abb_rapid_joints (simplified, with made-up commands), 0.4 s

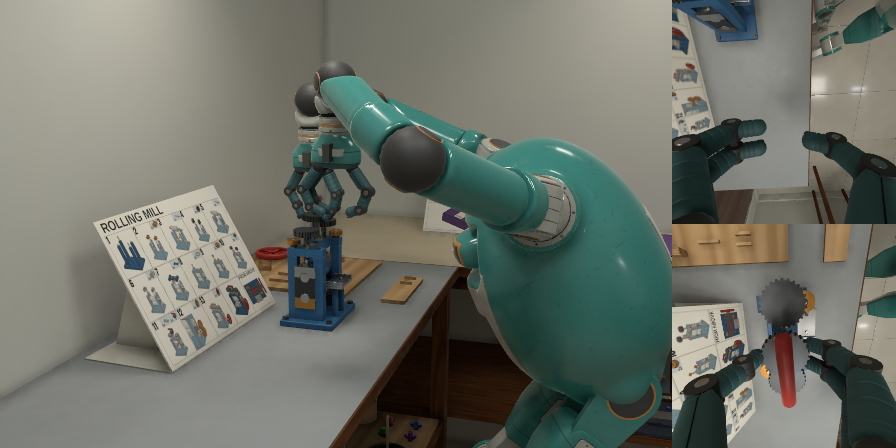R joints 132 50 -77 94 -68 96 89, 476 -45 1030, 0 0 -100, -97 26 0, 42, tips 0 -30 145, 12 30 146, -12 29 147. L joints 125 79 -63 114 -62 107 -133, 411 211 1076, 0 1 -100, -93 36 1, 34, tips 0 26 130, 12 -25 130, -12 -25 130. Torso joints 393. Base. Camera 313 1592 1369, 7 -97 -22, -100 -7 -1
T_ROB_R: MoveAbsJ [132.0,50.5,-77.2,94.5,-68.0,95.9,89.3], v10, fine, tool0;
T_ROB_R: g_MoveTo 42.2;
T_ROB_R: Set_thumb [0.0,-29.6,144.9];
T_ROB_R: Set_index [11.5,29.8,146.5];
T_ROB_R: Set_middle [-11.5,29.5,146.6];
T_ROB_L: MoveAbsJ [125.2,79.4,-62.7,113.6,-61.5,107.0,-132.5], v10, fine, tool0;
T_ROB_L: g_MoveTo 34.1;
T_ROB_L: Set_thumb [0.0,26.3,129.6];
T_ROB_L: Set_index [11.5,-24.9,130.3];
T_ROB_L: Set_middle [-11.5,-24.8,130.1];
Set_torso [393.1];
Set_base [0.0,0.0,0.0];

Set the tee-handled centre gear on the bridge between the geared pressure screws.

T_ROB_R: MoveAbsJ [131.3,50.9,-77.0,95.5,-68.6,94.6,89.7], v20, fine, tool0;
T_ROB_R: g_MoveTo 27.2;
T_ROB_R: Set_thumb [0.0,-8.0,138.0];
T_ROB_R: Set_index [11.5,12.4,142.2];
T_ROB_R: Set_middle [-11.5,12.1,142.3];
T_ROB_L: g_MoveTo 34.4;
T_ROB_L: Set_thumb [0.0,26.2,129.6];
T_ROB_L: Set_index [11.5,-25.3,130.2];
T_ROB_L: Set_middle [-11.5,-25.0,130.1];
Set_base [-0.1,0.0,0.0];
